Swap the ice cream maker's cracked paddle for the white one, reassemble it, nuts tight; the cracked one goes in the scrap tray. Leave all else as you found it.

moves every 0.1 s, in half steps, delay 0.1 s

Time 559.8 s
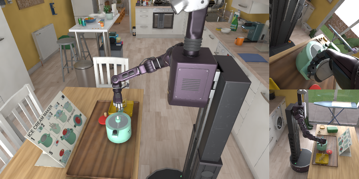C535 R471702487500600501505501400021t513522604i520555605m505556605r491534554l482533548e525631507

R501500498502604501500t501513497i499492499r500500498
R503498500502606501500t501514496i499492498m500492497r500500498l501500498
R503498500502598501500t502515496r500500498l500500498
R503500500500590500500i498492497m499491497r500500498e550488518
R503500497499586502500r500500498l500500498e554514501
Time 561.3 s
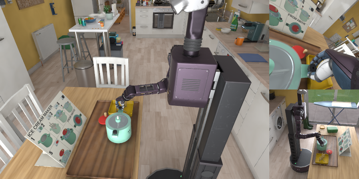C535 R471702487499600500426500567020t513523604i520555605m505556606r492535548l482535543e556656487

R498496496503534500500r500501499e484528435
R500498497503536500500e487542379
R501500498501538498500e479540354
R504500498501548498500e460524346
R503500497501548498500e452508371
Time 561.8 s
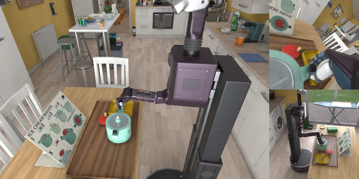C535 R471702487499600500450500587020t513522604i520554605m505555606r492536547l482535543e552664465

R504500495501532498500
R504500495501514498500
hold
hold
Rt500510498i499495499m500495498
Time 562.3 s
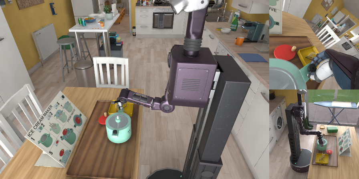C535 R471702487499600500468500595020t514523604i520555605m505555606r492536547l482535543e545665449

R503500497500494497500t500502500i500499500m500499500
R503500497500476497500t500498500i500501500m500501500
R501500498500450500500t500496500i500503500m500503500e541502550
R501500498500418500500t499493500i500507500m500507500r500500501l500500501
R501500498500392500500i500507500r500500503l500499503e570486625
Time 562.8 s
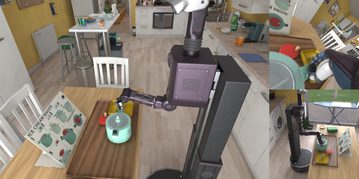C535 R471703487500600500447500585026t514520605i520558606m505558606r492536547l482535543e549666453

R501500498500380500500t499497500r500497504
R501498498497376500500i500501499m500501499r500498505l500499503
R500498497497376500500r500500503
R500498497497376500500r500500503l501498503
R500498500497376500500r500500503l501499503e458408627
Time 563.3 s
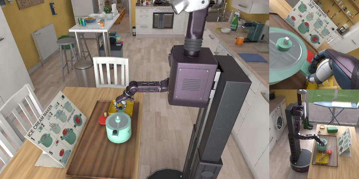C535 R471703486501600501400501498035t513515605i520563605m505563605r492534552l481534547e561656487

R500498503498378499500r500500502
R499498504498378499500r500500502
R497496503497378500500l500500501
R497494497494376500500
R497496495496380499500e387466494
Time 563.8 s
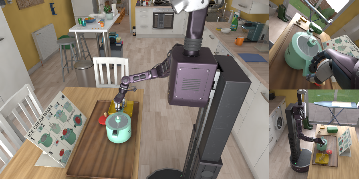C535 R472703487500600501452501412035t513515605i520563605m505563605r492534556l482533550e546641506

R497496495498398499500e393454499
R497496503500424500500e419456500
R500496500500458500500
hold
hold
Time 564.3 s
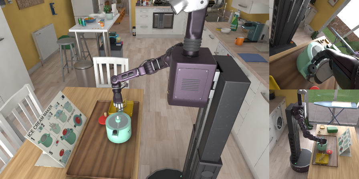C535 R471703487500600500516500401035t513515605i520563605m505563605r492534556l482533550e525633505

R501498498
hold
Rt500505500i500496500m500495500
Re497494503
Rt500505500i500496500m500495500
R500498500499502502500t500504500i500496500m500495500
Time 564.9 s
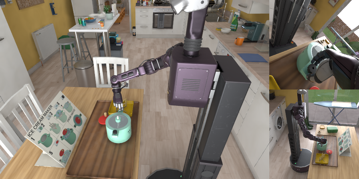C535 R471703487500600500516500401029t513519605i520560605m505560605r492534556l482533550e524633505

Rt500504500i500496500m500495500e498490506
Rt500502500i500496500m501500500
R500498500500502500500i499500500m500499499
Rt500507498i499498499m500496498r500500499e499492504
R501500498500512500500t501512497i499495499m499493498r500500497l500500498
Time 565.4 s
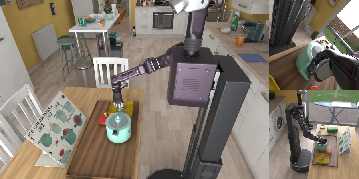C535 R471702487500600500515500401023t513521605i520557605m506558605r492534556l482533550e524631506

R501498498500532500500t501510497l501500498
R503498497500562500500i499494499
R501500498502594501500t501510497r500500498l501500498
R501500498500606500500t501512497i499494498m500494498r500500498
R501498498500602500500t502513497i499493498r500500498l500500498
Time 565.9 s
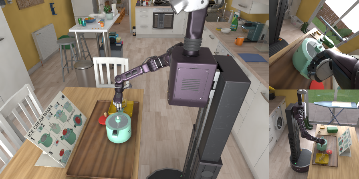C535 R471703487500600500476500403020t512523604i520557605m505556605r492534553l483533548e533630512

R501500498500594500500t502514496m500493497r500500498l500500498
R501500498500586500500r499500498e545492515
R501498496499582502500m500493498r499500498l500500498e554522495
R501498496499582502500r500501498e560550475
R501500493500594500500
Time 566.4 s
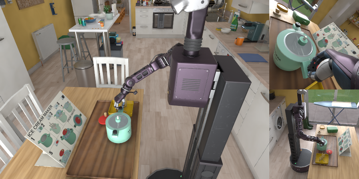C535 R471703487501600500414501450020t512524604i520556605m505555605r492533550l482533545e547628516

R500500494502610501500
R500500497502620501500
R500500500502624501500t505514496r499501499l500501499
R500500500501602498500
R501498498501572498500
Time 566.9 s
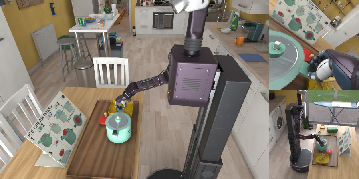C535 R471703487499600499408500538020t512523604i520556605m505555605r492535548l482533544e558650497

R500500497501550498500
R500500497501542498500
R495496496502540501500e482534428
R497498497502540501500e485546378
R498498499500544500500e473546336
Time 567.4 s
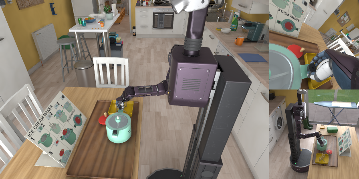C535 R471702487499600500436500577020t513522604i520556605m505554605r491535547l482534543e554659481

R500498497501552498500e453526329
R501500496503544497500e452508374
R501500496501524498500
hold
Rt501514496r500501499l500501500
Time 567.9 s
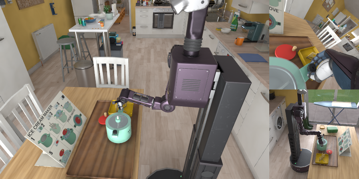C535 R471703487500600500466500594020t513523604i520556605m505555605r491535547l482534543e546665450

hold
Rt501510498i499495499m500496499
Rt500503500i500499500m500499500r500499500l500499500
R500500497501494498500t500499500i500501500m500501500
R500500497501474498500t500497500i500503500m500503500
R498500499500448500500t500495500i500505500m500506500r500500501e542502559
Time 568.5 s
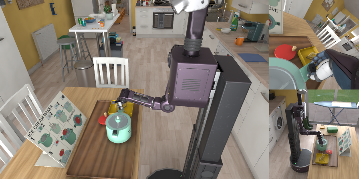C535 R471702487500600500465500594022t513522605i520557605m505555606r491535547l481534543e546665450

R500498500499414502500t500494500i500507500m500508500l501499503
R502500501500392500500i500504500r500499505
R501500498500380500500t500498500i500501500m501503500r500499504l501499505e558460651
R500500497500376500500m501500500
R500498497497376500500r500500502l500500502
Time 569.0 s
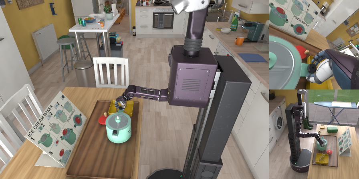C535 R471703487500600501412500547036t513516605i520564605m505564606r492534551l482533546e559662473

R501498498497376500500l500500501e480408648
R502498501497378500500r500500502l500500501
R500498503497378500500l500500501e436430576
R499496504497378500500r500500502l500500501
R497496500497378500500
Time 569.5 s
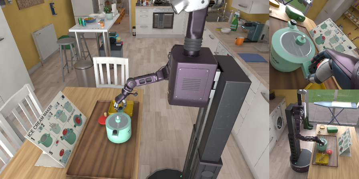C535 R472703487501600501416501446035t513516605i520563605m505563605r492534554l482532549e553642506

R497496497497376500500
R497496495497382500500e389470493
R498494496497402500500e402456498
R499494502500430500500e425460499
R500496500500462500500
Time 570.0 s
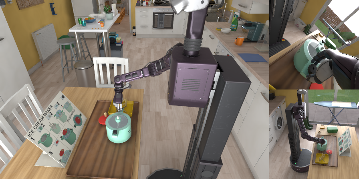C535 R471703487500600500500500400035t513516605i520563605m505563605r492534555l482532550e530636506

hold
hold
hold
Rt500502500i500499500m500498500
Rt500505500i500495500m500494500
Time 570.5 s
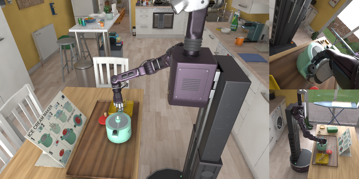C535 R471702487500600499517499401035t513516605i520563605m505563605r492534555l482532550e525633505

R500500497503502500500t500505500e496492505
Rt500505500i500495500m500494500e496488507
Rt500505500i500495500m500494500
Rt500502500i500495500m500494500
R501498498500502500500i500499500m500498500e499492504
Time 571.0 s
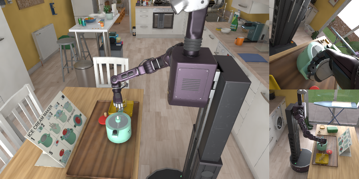C535 R471703487500600501516501401023t513521605i520556606m506556606r492534555l482532550e524632506

Rt500507498i499497499m500496498e498490506
R501498498500506500500t501513496i499495498m499494497r500500498l501501498
R501498498500522500500t501516495i499493498m499492496
R501498498500546500500t502515496r500500498
R501498498500578500500t502515496i499493498m500492497r500500498l500500498
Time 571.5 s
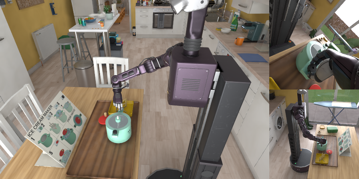C535 R471703487500600501505501400020t512523604i520556605m505555605r492534553l482533548e525631507

R501498498502602501500r500500498
R503498500500604503500r500500498l500500498
R503498500500598503500
R501500498500590500500i498492498m500491497r500500498l501501498
R501500496500586500500e547506506
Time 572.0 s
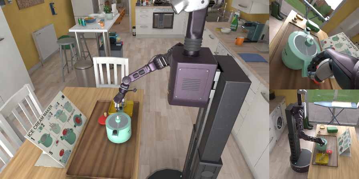C535 R471703487500600501431501428020t512523604i521556605m505555606r492534551l482533546e541628515

R502498494499584502500e558540484
R502500494500590503500r500501498l500500499
R501500496502604501500e561588434
R500500497502616501500
R501500498502624501500
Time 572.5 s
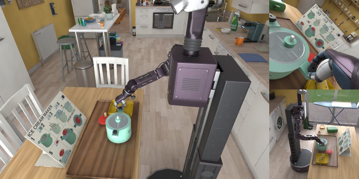C535 R471703487501600500400501499020t511522604i520555605m506555606r492535548l482534544e554638509

R501498498502616501500t504515496i499493498r499501499l500501499
R501498498503588500500
R501500498503560500500
R500500497501548498500
R498496496500544500500e480532428
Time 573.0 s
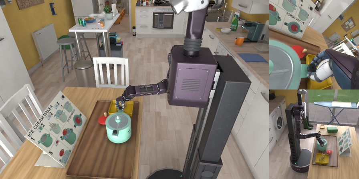C535 R471703487499600500428499569020t513522604i520555605m506554606r491535547l482535543e556657486

R498498496502542501500e481542380
R498498499502548501500e470540336
R500498497501554498500e450524333
R501500496503542497500e455506383
R501500496501522498500
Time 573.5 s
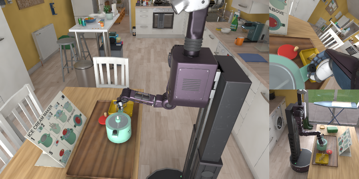C535 R471703487499600500462500593020t513522605i520555605m506554606r491535547l482535543e549665456

hold
hold
R500500497501498498500t501511498i499496499m499495498
R500500497501494498500t500503500i500499500m500499500
R500498497501476498500t500498500i500501500m500502500
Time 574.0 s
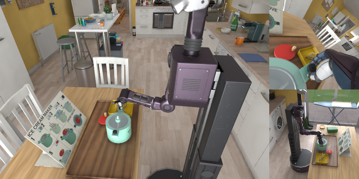C535 R471703487500600501466499594021t513522605i520555605m505554606r491535547l482535543e546665450

R500500497500452500500t500496500i500503500m501504500e541502553
R501500498500418500500t500494500i500506500m500508500r500500501l500500501
R501500498500394500500i500507500m500509499r500500503l500500502
R501498498500380500500t500497500i500504500m500506499r500499503l500499502e560464650
R500498497498376499500m500501500r500499505l501498505
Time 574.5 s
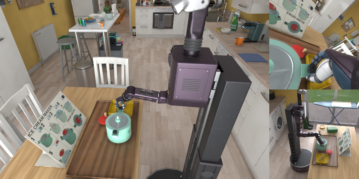C535 R471703487500600501418499558035t513516605i520563606m506564605r491535549l482535544e556664465

R501498498498378499500m500499500l500499503
R498498499496378499500r500499504
R500498500496376499500l500500501e455408624
R499498504497378500500r500500502
R497498503497378500500l500500501
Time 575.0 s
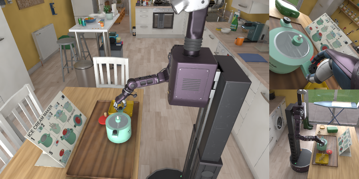C535 R472703486501600501410502457036t513515605i520563606m506564605r491534555l482533548e557646502

R497496500497378500500l500500501
R497494497497378500500
R498496496497380500500l501500501e390470491
R498496496498400499500e397460495
R497494500500426500500e419462497
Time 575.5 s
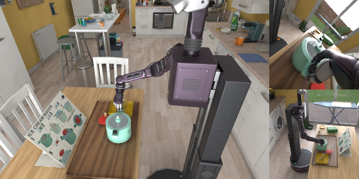C535 R471703487500600501490501401036t513515605i520563606m506564605r491534555l482533549e535638506

R498496499500458500500
hold
hold
hold
hold
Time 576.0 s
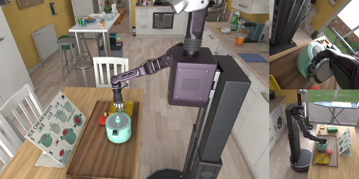C535 R471703487500600500515501401036t513515605i520563606m506564605r491534555l482533550e525633505

Rt500506500i500494500m500495500e495494503
hold
R500498500t499506500i500494500m500495500
R500498500498502499500t499506500i500494500m500495500e496492505
Rt500503500i500494500m500495500e493490505
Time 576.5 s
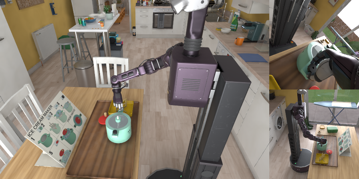C535 R471703487500600500515500401024t513521605i520557606m506558605r491534555l482533550e524632506

R501498498500502500500t500500499i500499500m500495500
Rt500506499i499496499m500498499
R501500498500504500500t501513497i499493498m499496498r500500498l500500499e500492506
R500500500500522500500t501516495i499492497m499494497l500500498e514490514
R501498498500546500500t501515496r500500497
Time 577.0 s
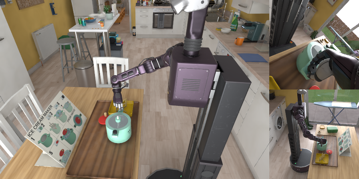C535 R471703487500600500512500401021t513522605i520555606m505556605r491534555l482533549e524631507

R501500498502580501500i499491498m500493498l501500498
R501500498502602501500t501515496i498490498m500492497r500500498l501501498
R501498498500604500500t502516495r500500498
R500500500500596500500r500500498l500500498
R500500500500590500500r500500498l500500498e550488518
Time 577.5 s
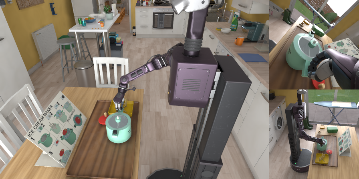C535 R471703487501600501443501418020t512523604i520555606m505556605r491534551l482534546e538628514

R501500498500586503500e553510503
R501500496499580502500r500501498l500500498e558540484
R501500496500586500500
R500500497500600500500e556584440
R498500499503616500500r500501498l500501499
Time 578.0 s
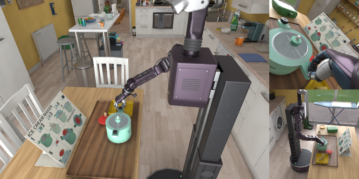C535 R471703487501600500403501478020t512523604i520555606m505556605r492535549l482534543e551633513

R500500500503624500500
R502500501503616500500
R502500501503588500500
R502500501503560500500
R501500498501546498500
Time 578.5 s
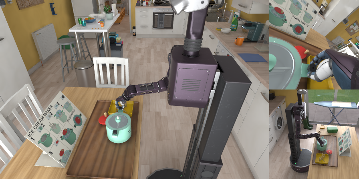C535 R471703487500600500422500562020t513523604i520555606m505556605r492536547l482535542e557655490

R498498499500542500500e481528439
R498498499500542500500e483542386
R500498500503546500500e475544340
R501498498501554498500e455530326
R503500497501546498500e454510372
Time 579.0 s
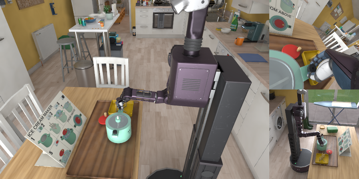C535 R471703487499600499451500587020t513522605i520554606m505555605r492536547l482535542e552664466

R503500497501526498500
hold
hold
Rt501513497i499493498m500495498
R501500498501494498500t500504499i500498499m500498499
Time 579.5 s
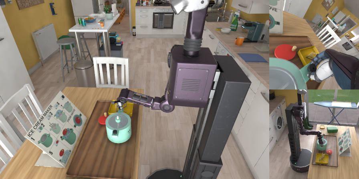C535 R471703487500600500467500594020t513522604i520554606m505555605r492536547l482535542e546665450

R503500500500474500500t500499500i500501500m500501500
R503498500500450500500t500497500i500503500m500503500e543502555
R501498498500418500500t499495500i499505500m500505500
R501500498500392500500t498493499i499509499m500507500r500500503l500499503e569482629
R500500497499378502500t499496499i500507499m500505500r500499503
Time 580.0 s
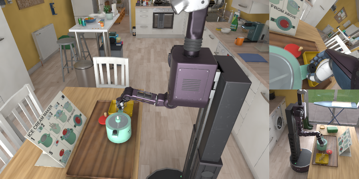C535 R471703487501600500433500574029t513518605i520559606m505560605r492535547l482535542e552665459

R500498497499372502500t500498500i500503500r500499506l501498505
R500498494497372500500r500500503l500499502
R501500493497374500500t500501500i500499500r500500503l500500501
R503500497496376499500t500501500l500500501e458408624
R503498503498378499500r500500502
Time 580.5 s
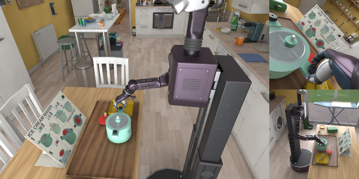C535 R471703487500600501403501477036t513515604i520563605m505563605r492535553l482533547e559651496

R500496503497378500500
R500498500497376500500r500500501l500500501
R501498496496374499500l500500501
R502496494496378499500r500499501l500500501e389470493
R501496498498398499500l501500501e399456499
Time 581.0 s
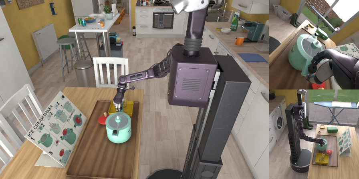C535 R471703487500600501472501404035t513516604i520563605m505563605r492535555l482533549e540640506

R502496504500426500500l501500501e422456500
R503496503500460497500
R504496501500484497500
hold
hold
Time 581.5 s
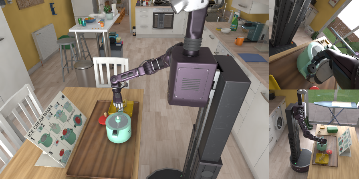C535 R471703487500600500517500401035t513516604i520563605m505563605r492534555l482533550e524633505

hold
R500500497502502501500t500504500i500495500m500495500
Re502494507
R503500497t500504500i500495500m500495500
R504498498499502502500t500504500i500495500m500495500e502490510
Ri500495500m500495500e501490508
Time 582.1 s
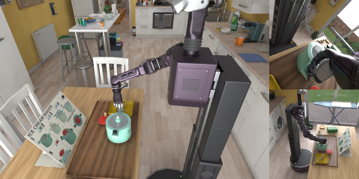C535 R471703487500600501516500401027t513519604i520558605m505559605r492534555l482533550e524632505

Rt500504500i500495500m500500501
Rt500504500i500500499m500501500
R500500500500506500500t500504499i499497499m500496498e500492506
R501500498500524500500t501509497i499494498m500493497r500500498l500500498
R501500498500546500500t501513496i499491498m500490497
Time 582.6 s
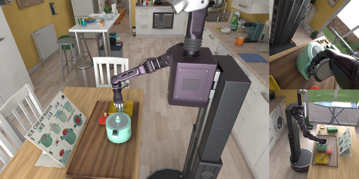C535 R471703487499600500514500401022t513522605i520556605m505558606r492534555l482533550e524631507

R501500498500578500500m499491497r500500497
R500500500500602500500l501500498
R502498501500608500500t501513496r500500498
R502500501502598501500m500492497r500500498l501500498
R502500501502590501500t501513497r500500498l500500498e549486520
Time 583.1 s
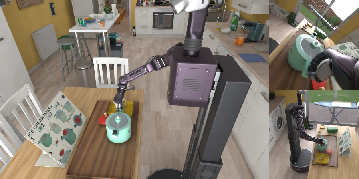C535 R471703487500600500450500414020t513523604i520555605m505556605r492534552l483533547e539629514

R501500498499584502500e551510504
R503500497499582502500t501512497r500500498l500500498e560542482
R503500497499586502500
R501500498500602500500e561588434
R501500498502616501500r500501499l500501499
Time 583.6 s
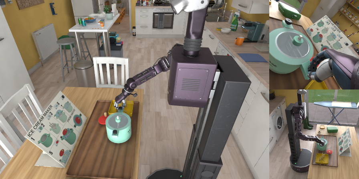C535 R471703487500600500405500470020t512523604i520555605m505557605r492533549l482533544e552634513

R502500501502626501500
R502500501503620500500
R503500500503600500500t502513496r499501499l500501500
R503500500503580500500e476544420
R500498500502568501500e473544396
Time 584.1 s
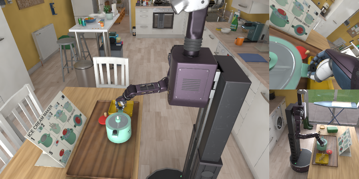C535 R471703487499600500421500561020t513523604i521555605m505556605r492535548l482534543e557657487

R500498500500564500500e466550338
R503498500501564498500e452538308
R505500497503552497500t500515496m500494498r500501499e452514352
R505500497503528497500
R504500498
